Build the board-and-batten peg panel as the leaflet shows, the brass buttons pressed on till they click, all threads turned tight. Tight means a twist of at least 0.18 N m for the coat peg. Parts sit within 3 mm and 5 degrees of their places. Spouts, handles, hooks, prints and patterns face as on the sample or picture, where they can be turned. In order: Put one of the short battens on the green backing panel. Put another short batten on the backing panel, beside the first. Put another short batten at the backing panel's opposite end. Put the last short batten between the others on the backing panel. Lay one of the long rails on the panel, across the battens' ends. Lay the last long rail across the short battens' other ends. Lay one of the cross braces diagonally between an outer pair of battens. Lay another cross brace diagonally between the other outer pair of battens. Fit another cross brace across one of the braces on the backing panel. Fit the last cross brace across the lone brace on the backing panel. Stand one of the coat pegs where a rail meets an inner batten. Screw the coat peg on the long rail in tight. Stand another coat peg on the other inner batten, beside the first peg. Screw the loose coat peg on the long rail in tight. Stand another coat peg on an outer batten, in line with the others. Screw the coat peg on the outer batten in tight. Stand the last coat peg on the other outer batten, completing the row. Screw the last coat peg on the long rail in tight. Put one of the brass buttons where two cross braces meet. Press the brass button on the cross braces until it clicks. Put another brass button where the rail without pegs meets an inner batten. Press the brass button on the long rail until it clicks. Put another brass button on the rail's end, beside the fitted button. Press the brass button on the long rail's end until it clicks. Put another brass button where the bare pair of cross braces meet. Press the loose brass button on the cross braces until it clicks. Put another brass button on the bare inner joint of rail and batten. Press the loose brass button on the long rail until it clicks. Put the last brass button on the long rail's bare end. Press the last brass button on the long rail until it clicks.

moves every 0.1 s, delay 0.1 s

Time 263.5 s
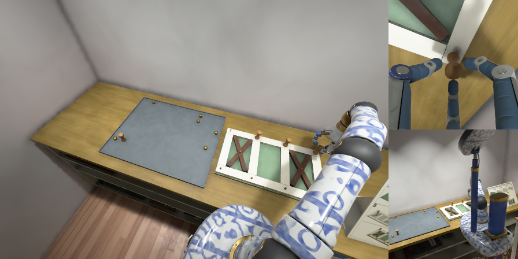C551 R659674363499600501536500593039t500472646i524514646m476514647e605596304

R500500499501444500500
R500499499501444500500
R500500500500444500500
R500500500500444500500
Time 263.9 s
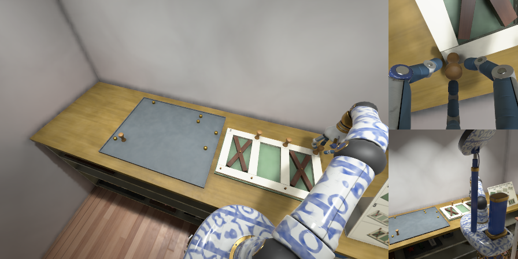C551 R659674362498600501455499589039t500472646i524514646m476514647e606596303

R500500500501444500500t500503500i498499500m503498500
R500499500501444500500t500508500i493496500m508495500
R500500500501448500500t500512500i490494500m510494500
R500500500500468500500t500502499i497499499m503498498
